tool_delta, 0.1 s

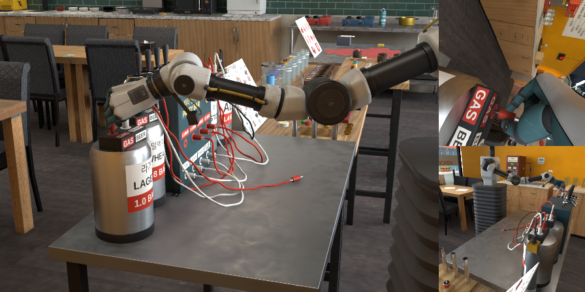R -250 336 1264, -56 56 61, -70 6 -71, 3, tips 15 34 124, 16 59 125, 7 45 62, -10 43 56, -22 42 51. Base. Camera 630, 0 30 95, 100 0 0

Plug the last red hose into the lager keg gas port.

R508498505498501502497t502518494i504481493m500500501r500500500l500500500 B500500500
